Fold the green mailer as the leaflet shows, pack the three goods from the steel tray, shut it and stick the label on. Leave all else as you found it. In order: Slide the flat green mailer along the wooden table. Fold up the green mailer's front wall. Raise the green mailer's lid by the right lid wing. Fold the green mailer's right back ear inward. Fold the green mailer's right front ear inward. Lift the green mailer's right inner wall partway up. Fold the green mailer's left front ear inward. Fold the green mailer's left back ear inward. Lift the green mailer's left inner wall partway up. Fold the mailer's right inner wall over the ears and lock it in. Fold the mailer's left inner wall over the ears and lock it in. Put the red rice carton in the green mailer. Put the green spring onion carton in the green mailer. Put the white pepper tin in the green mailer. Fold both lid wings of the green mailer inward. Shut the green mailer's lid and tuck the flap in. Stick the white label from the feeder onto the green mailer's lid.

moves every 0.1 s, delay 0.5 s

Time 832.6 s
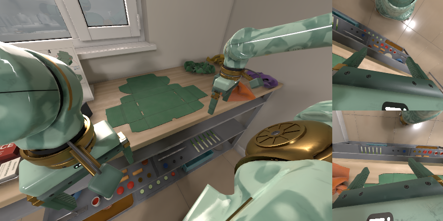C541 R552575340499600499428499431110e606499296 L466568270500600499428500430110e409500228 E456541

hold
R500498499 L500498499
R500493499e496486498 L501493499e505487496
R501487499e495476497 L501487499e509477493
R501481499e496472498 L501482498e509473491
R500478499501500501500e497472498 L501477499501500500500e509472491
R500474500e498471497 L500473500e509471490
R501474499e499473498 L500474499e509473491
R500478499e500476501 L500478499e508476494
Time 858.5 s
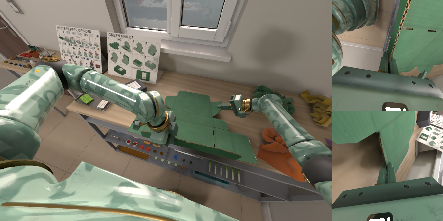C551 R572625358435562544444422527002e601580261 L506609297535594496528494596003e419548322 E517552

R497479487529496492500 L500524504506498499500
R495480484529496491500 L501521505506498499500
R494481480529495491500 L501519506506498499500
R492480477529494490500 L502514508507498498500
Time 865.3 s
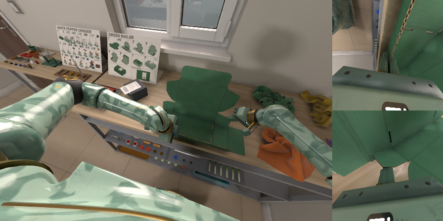C551 R577627337465579550419448526000e616580240 L512631315541590517530470591003e422562319 E517552

R476496524500501494500
R481499525500500497500 L500500499
R487499520
R498484498
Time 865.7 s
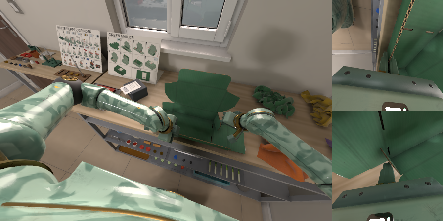C551 R567625332487584553409469528000e615582239 L512631315542589517529469591003e422562319 E517552

R507468474499500500500
R509474454497499500500
R508489442495499501500
R506499437493498501500
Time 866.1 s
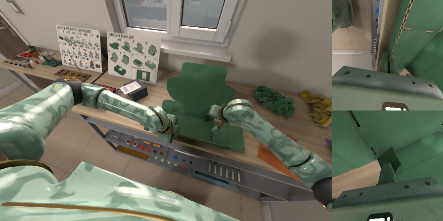C551 R558624341495584554407476529000e605585252 L512631315541589518528469591003e422562319 E517552

R505503435493498501500
R504505435492498500500
R504507438492498500500
R502514453494499500500
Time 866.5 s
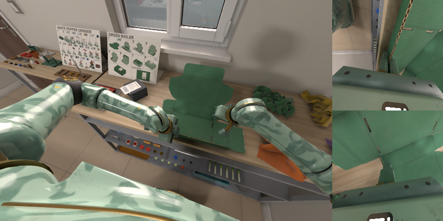C551 R560615328495585552407477529000e610582248 L512631315541589517528469591003e422562319 E517552

R501521472495499500500
R501525494
R502525511
R504512523
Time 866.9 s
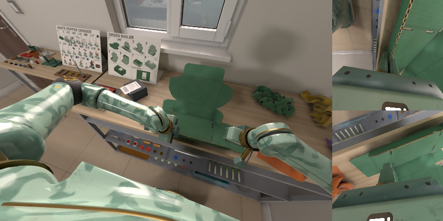C551 R563616301493590543407478528000e621578232 L512631315541589517528469591003e422562319 E517552

R504498530500500501500
R497493533
R488494532
R479495526500501499500
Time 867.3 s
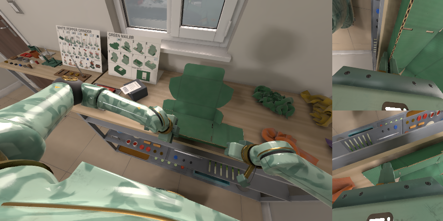C551 R563626293492592538406480529000e623578223 L512631315541589517529469591003e422562319 E517552

R473497519500501498500
R469499509498500495500
R469499499495499493500
R481485490496499495500
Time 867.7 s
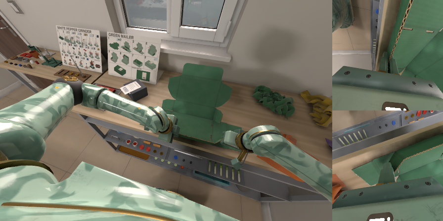C551 R562626307491592538406479529000e618582234 L512631315541589518527469591003e422562319 E517552

R496470485498500498500
R504468485
R505475488499500500500
R503486494
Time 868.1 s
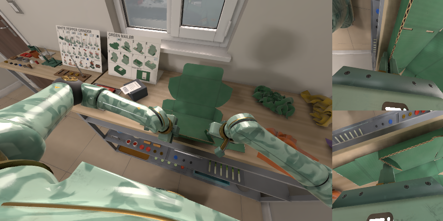C551 R551625312497593535406485529000e610585244 L512631315541589518528469591003e421562319 E517552

R501495498
hold
hold
hold
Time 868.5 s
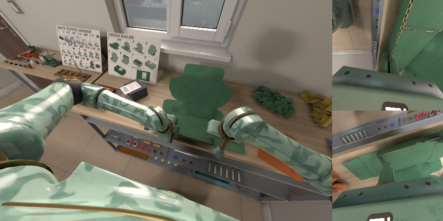C551 R549614307500594533405489529000e609581251 L512631315541589517529469591003e421562319 E517552

R509503495504500497500 L500497500501500499500
R519506488509500494500 L500495500
R532510480515501491500 L501492499502500499500
R542514475520501488500 L501489499504500499500
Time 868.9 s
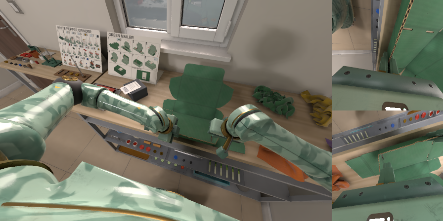C551 R550612306500595532405490530000e611578251 L512631315541589517529469591003e422562319 E517552

R542520475522501487500e523497436 L501487499
R537525477523501487500e518492442 L501486500503500499500
R528532484521501489500e509495456 L500487501
R519538492519500492500e500502471 L500487501
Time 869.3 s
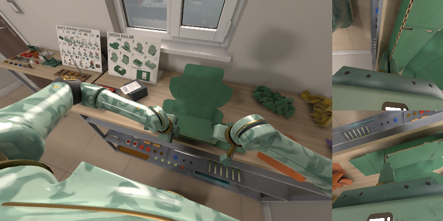C551 R556614302505591541405492529000e614579246 L512630315542589518528468590003e421562319 E517552

R513530506514499495500 L500491502
R511515520507499498500 L501496501500500499500
R510504526 L500503500
R508498524 L499510499
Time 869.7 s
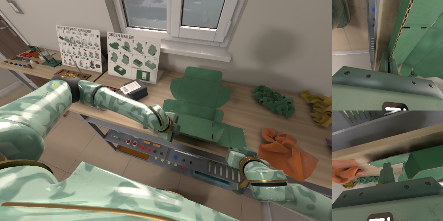C551 R573623293521571567405499530000e623578220 L512624315542588523528463589003e421560320 E517552

R504492515500500502500 L499517497
R501487507501500504500 L499523496
R494481504502500512500 L499520495500502500500
R486474505503500521500e511482498 L498512496501502501500
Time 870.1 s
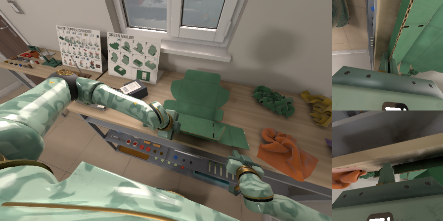C551 R578634297524557578404500529000e622580215 L513622315543587523528463589003e421558320 E517552

R476472510501499525500e510483504 L498506496502502501500
R467475514497497525500 L498503497504502501500
R461484517493496520500 L499502496505502500500
R458494518490495513500 L500502496505502499500
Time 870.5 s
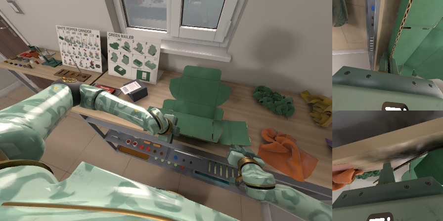C551 R579629303519559579405491529000e624577217 L513630315545586524526462589003e420565318 E517552

R460502517490495506500e484514540 L501501496504502498500
R466507515492497500500e481515538 L501500495502503498500e499501500
R480506508495498499500
R496502500 L502499496497504500500
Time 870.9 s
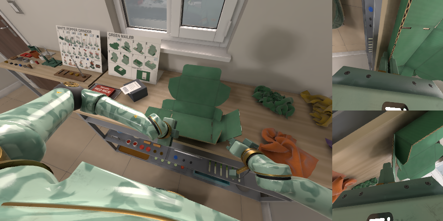C551 R566619308495565576412461527000e626573222 L512631314544584530525456586003e420567317 E517552

R515496489497498502500 L503499497493504502500
R529491478494497502500 L503498499489504503500
R523486468486494501500 L502498501488503504500
R505483461477489500510 L500500502489501505500
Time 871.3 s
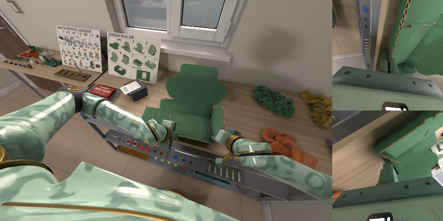C551 R554620313490572569412462527000e621578234 L512632314545582536523450584003e420569316 E517552

R491488469481481495507 L500500502493500503500
R485496486492473489500
R483501497501469487505 L500499500500500501500
R484502502505468487508e495500516
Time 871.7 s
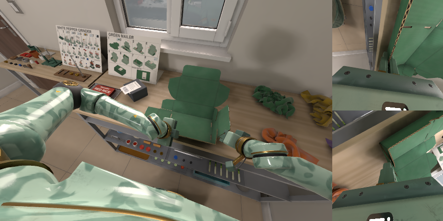C551 R561618307488577563411463527000e625572229 L512631314545586525527461588003e420566317 E517552

R484502503506467487500 L500500500500500501500
R485502504506468487504
R485502504506468487500
R485502504506468488504
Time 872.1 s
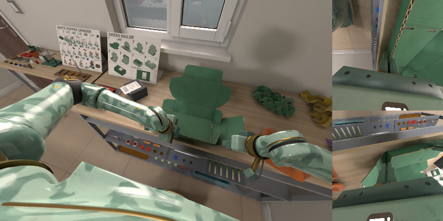C551 R557614297481589542402481497008e628564233 L513631315542589517529469591003e422562319 E517552

R484502504507468488500 L499500500500500502500
R484502504507469488503
R485502504507469488500
R485503504506470488500
